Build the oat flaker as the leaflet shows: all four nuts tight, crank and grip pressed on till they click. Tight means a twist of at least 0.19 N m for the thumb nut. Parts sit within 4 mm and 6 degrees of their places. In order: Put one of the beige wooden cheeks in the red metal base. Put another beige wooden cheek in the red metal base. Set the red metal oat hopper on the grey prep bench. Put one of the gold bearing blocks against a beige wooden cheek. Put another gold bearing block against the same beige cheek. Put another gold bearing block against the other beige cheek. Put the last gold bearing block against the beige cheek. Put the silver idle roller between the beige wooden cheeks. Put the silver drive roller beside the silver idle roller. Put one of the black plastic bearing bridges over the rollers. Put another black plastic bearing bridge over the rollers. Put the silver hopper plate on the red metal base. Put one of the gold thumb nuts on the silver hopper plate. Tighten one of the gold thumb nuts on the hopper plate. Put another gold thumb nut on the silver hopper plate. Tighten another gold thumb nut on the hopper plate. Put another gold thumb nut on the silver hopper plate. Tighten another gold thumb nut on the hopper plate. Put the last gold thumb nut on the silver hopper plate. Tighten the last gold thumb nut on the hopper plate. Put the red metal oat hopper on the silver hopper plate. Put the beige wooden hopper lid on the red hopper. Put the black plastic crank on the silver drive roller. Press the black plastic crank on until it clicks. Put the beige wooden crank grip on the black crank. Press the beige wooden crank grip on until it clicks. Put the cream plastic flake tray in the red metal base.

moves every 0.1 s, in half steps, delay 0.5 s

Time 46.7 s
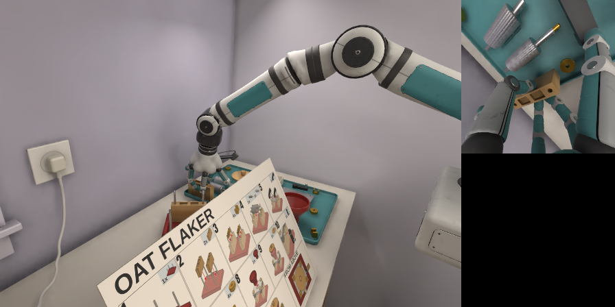C521 R481605448489597522446512417019t500481646i600467639m509515646r491514646l401468640e571494398

R499432425498474499500
R497432426500474500500i499501500r500489496l502501501
R498440429500474500500i499500500l502501501
R501450432498476499500
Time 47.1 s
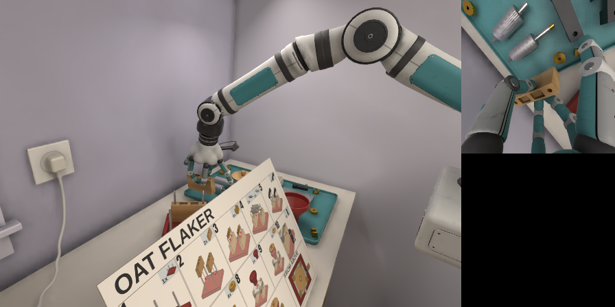C521 R482594439486597521455513412018t500481647i594469643m508513646r492513645l405469642e575483392

R502464428498476501500
R502474421499476502500m501490496r499489495
R505484412499476502500
R505492406498476501500
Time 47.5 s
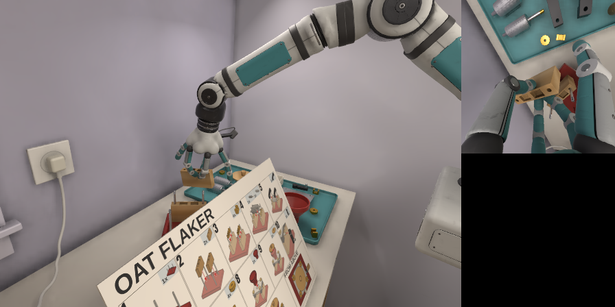C521 R481580423483597518473513405018t500481647i589471645m508513646r492513646l408470644e580474384

R505498406498478501500t500515492m502490496r498489496l501500500
R504502416499480502500
R504512443500486500500
R502516471498492499500
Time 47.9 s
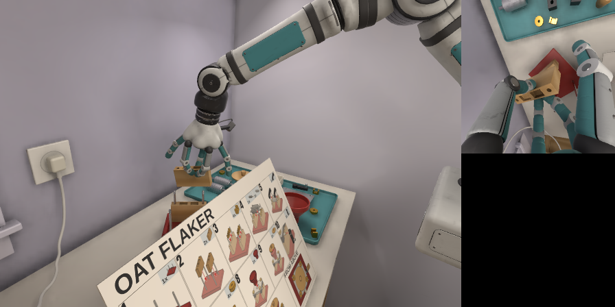C521 R481573404479597513493512401018t500480647i588471645m509513646r492513646l409470645e584468377

R503512490498496499500m503490497r497489496l501500500
hold
hold
hold
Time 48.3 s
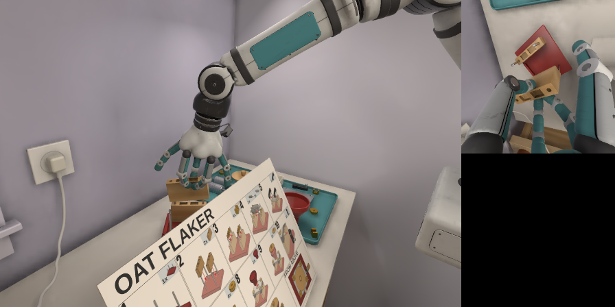C521 R481574387477597510507512401018t500480647i588471645m509513646r491513646l410471645e586466371

R502498501498500501500
R504500499490500505500t500516491m504490496r496489496
R508500500485498508500
R508498502488498507500
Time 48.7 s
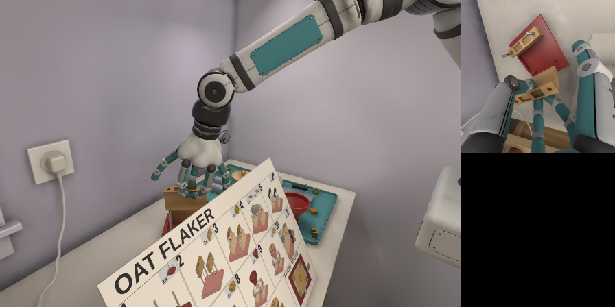C521 R481576385477597509509511401018t500480647i588471645m509513646r491513646l411471645e585466371

R504496501
R502500501
R502506499
R502508501
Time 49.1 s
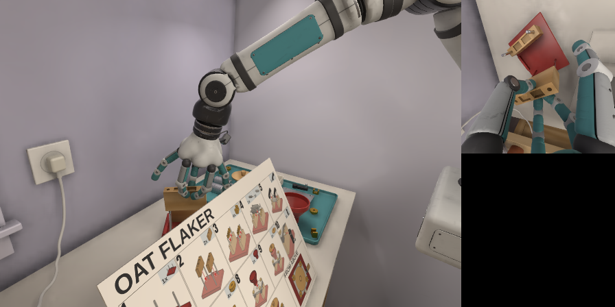C521 R481576385474596503509505401018t500480647i588471645m509513646r491513646l411471645e586465372

R502508501
R504508501
Rm504490497r496490497
hold
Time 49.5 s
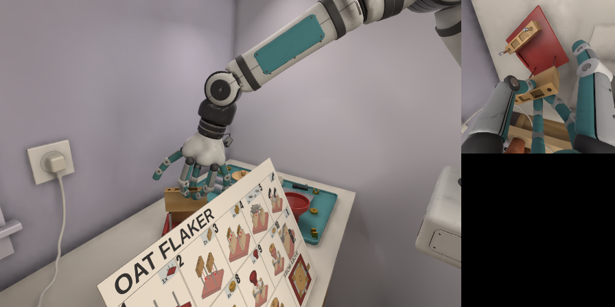C521 R481577385472596500509503400019t500480647i588471645m510513646r491513646l411471645e586465373

hold
R502498499501500502500
R502502499
R504514499501500502500
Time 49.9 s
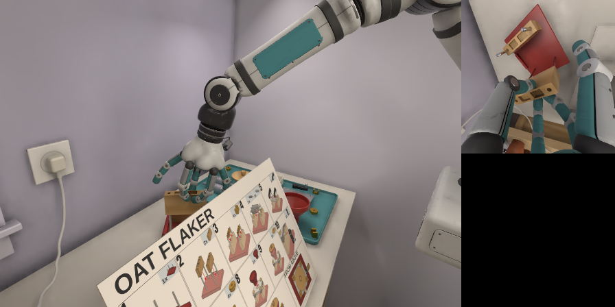C521 R481579385472596500509503400019t500480647i588471645m510513646r491513646l411471645e586466373

R504526501
R504536501
R502540501
R502542501
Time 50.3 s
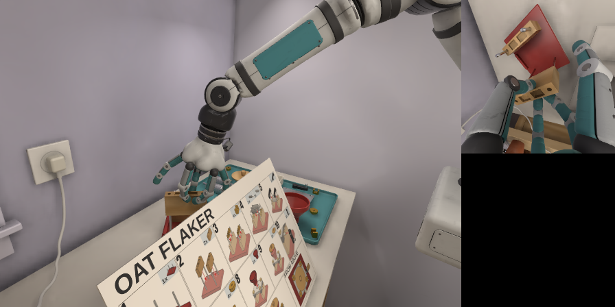C521 R481579385471596501509503400019t500480647i588471645m510513646r490513646l411471645e586466373

R502544501
R504542501t500517490m503490497
R504540501
R502534501
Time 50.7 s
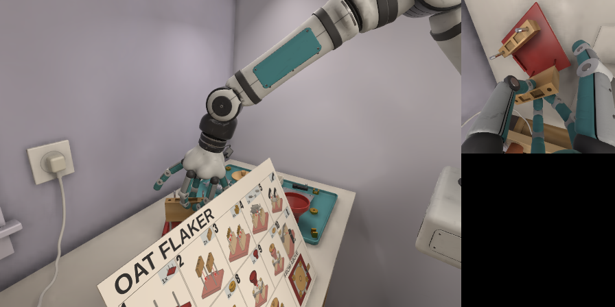C521 R481586385471596501509504400019t500480647i588471645m510513646r490513646l411471645e583469373

R502528499
R502514499
hold
hold
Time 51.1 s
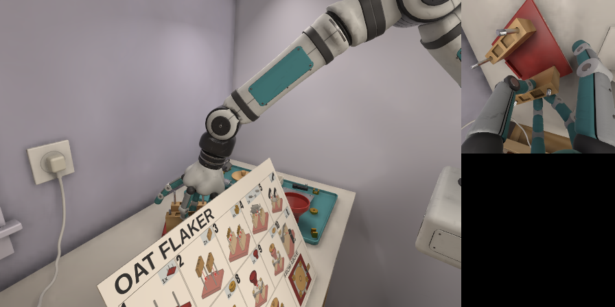C521 R481596385471596501509504400019t500481647i588471645m510513646r490513646l411471645e579473374

Rt500513493m502493498r498492498
Rt500504498m501497499r499497499
R504498501t500499500m501500500r499500500
Rm501501500r499501500
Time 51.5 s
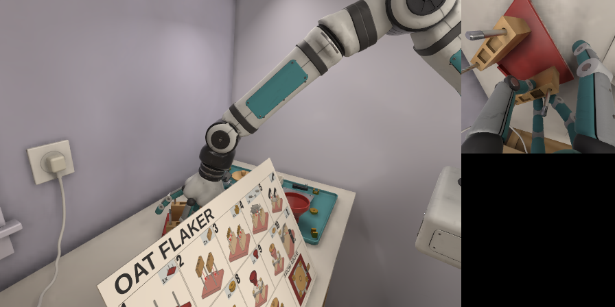C521 R481601385471596501509504400019t500481647i588471645m511513646r490513646l411471645e577475374

hold
Rt500500499m501501500r499501500
Rt500498499i502500499m503503500r498503500l498500499
Rt500496500m504504500r497504500
Rt500496500m503503500
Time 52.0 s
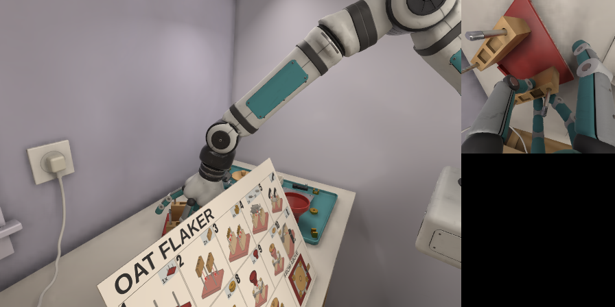C521 R481601385471596501509504400022t500478647i588471645m511514646r490514646l411471645e577475374

Rt500499500i507498497m501502500l493498497
Ri512496493m500501500r499502500l486495492
Ri513496492m500501500r499501500l485495490
Rt500501500i513496491l486495490
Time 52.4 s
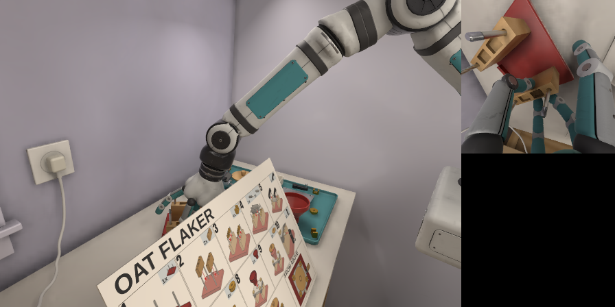C521 R481601385471596501509504400029t500476647i590471644m514517646r488517646l410471644e577475374

Ri510496492l490497492
Ri508497494l493498495
R502494501i506498495l496499497
R508474500
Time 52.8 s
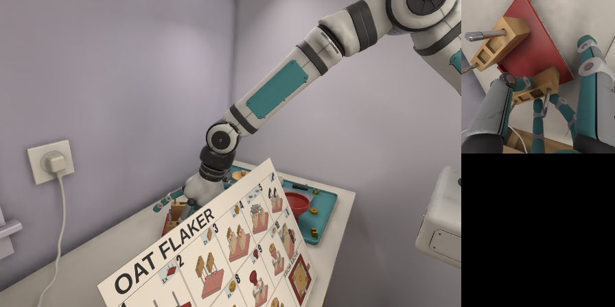C521 R482601385471596501509504400032t500475647i600468639m514519646r486519646l399467638e577475374

R515454500t500498500m501502500r499502500
R521438500t500495500i502499498m503505500r497505500
R527436502t500491500i503499497m505507500r495507500
R534444512497504497500t500490500m506509500r494509500
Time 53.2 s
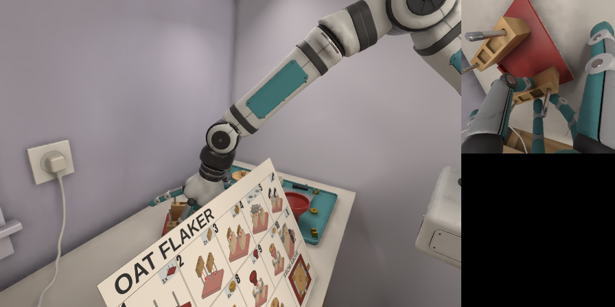C521 R481601385471596501509504400032t500476647i612464630m515519646r486519646l388464630e577475374

R545458524496506493500t500489500i501500499m507510500r493509500
R553478532496508491500t500489500i501500499m507510500r493510500
R558492538497510489500t500489500m507510500r493510500
R560502538495512488500t500489500i502499498m507510500r493510500
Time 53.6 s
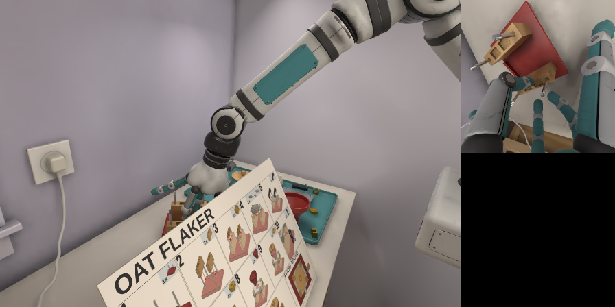C521 R486588385471596501509504400044t500469647i612464630m518524646r483524646l388464630e584467373

R558504538495510488500t500489500m507510500r493510500
R558506538495510490500t500489500m507510500r493510500
R560506538496510491500t500488500i501500499m507510500r493510500
R560506538496510491500r494507500
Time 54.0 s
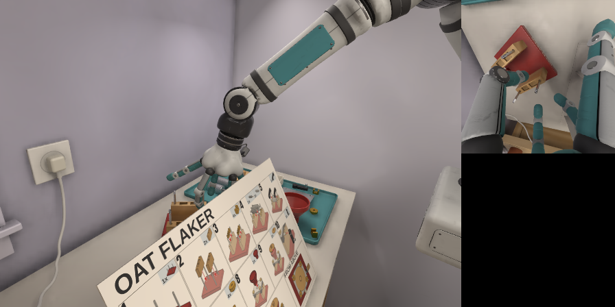C521 R496584391477597500503501400068t500457647i611464631m525534646r476534646l388464630e591462376

R560504536498510491500
R564506531499508489500
R565504527500508492500i502499498
R566504525500510494500
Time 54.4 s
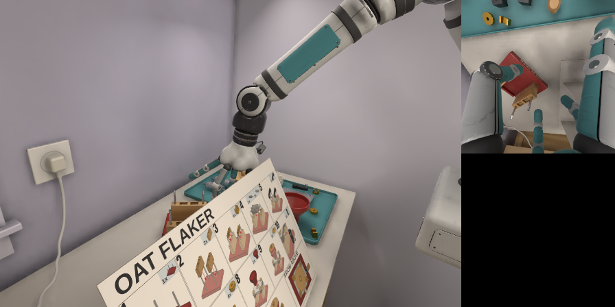C521 R508586400484599498495497400096t500444647i613463629m533545647r467545647l388464630e595460379

R568504524502510494500
R566502523502508494500i501500499
R566502523502508494500
R567502522502508494500
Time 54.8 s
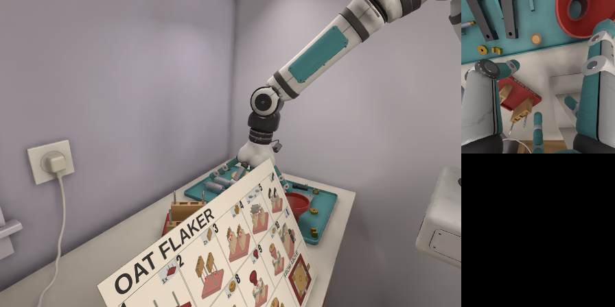C521 R521587406490599498488496401106t500439647i611464631m536549646r464549647l388464630e600458381

R569502522502508494500
R568504524500508494500
R564508523500508494500
R547516516502506494500
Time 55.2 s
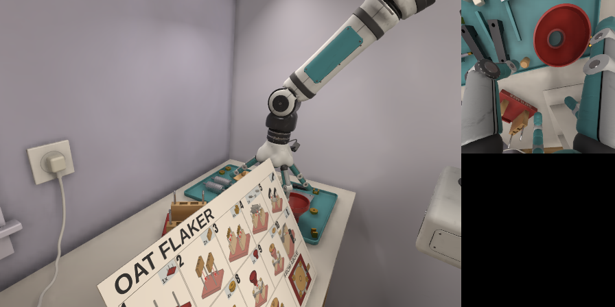C521 R537589412494600499481498402106t500439647i612464630m536549646r464549647l388464630e606455382

R529522508501504496500
R513516504
R506506502
hold
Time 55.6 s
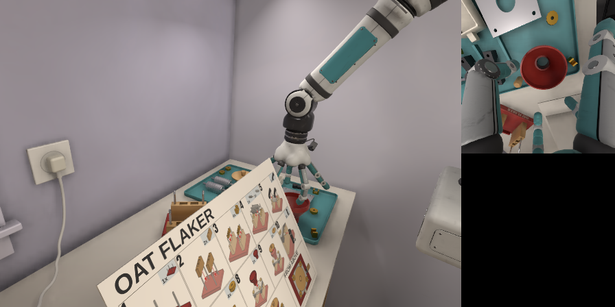C521 R549590417498600499475499403106t500439647i612464630m536549646r464549647l388464630e611452383

hold
R502512501
R502526501t500502500m499498500r501499500
R502528501t500505500m497496500r503496500
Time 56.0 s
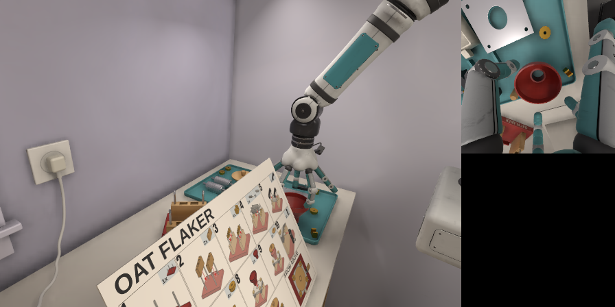C521 R553593418500600500474499404106t500439647i612464630m536549646r464549647l388464630e610453385

R502522499
R502512499t500505500m497496500r503496500
Rt500505500m497496500r503496500
Rt500505500m497496500r503496500
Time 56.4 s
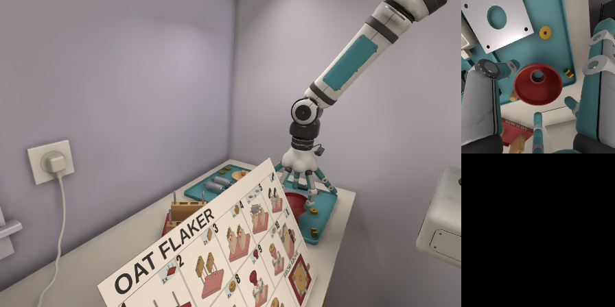C521 R553597418500600500474500404105t500440647i612464630m535549646r464549647l388464630e608454386

Rt500499500m497496500r503496500
Rt500503500i500500499m499498500r502498500
Rt500507499i499500501m497496500r503496500l501500501
Rt500512498i495501504m495494499r505495499l505501504
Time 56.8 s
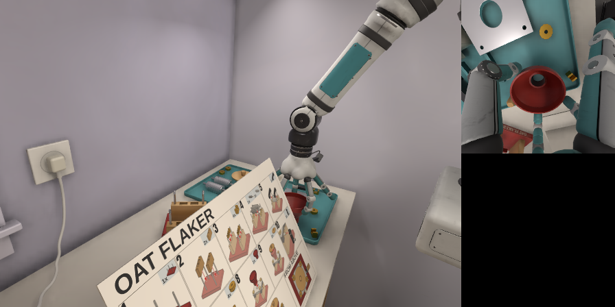C521 R553599418500600500474500404093t500445647i612464630m532544646r468544647l388464630e606455387

Rt500510498i494502505r505494499l508502506
Rt500510499i493502506m494492499r505492499l507502506
Rt500510499i494502505l506502505
R502494501i494502505l506502504
R502476501
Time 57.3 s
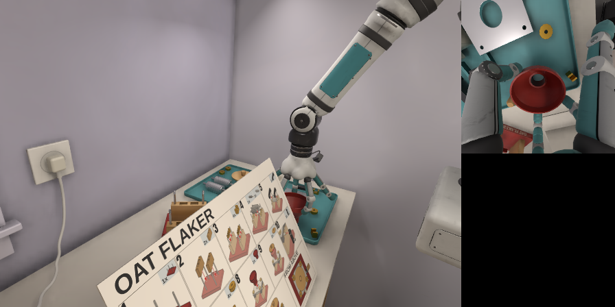C521 R553599418500600500474500403092t500446647i610464632m532544647r468544647l389464631e606455387

R502450501
R502422499500498500500t500510498i499500500m495492499r506493499l505502503
R501402498500494500500l507502504
R499392498500492500500i499500501
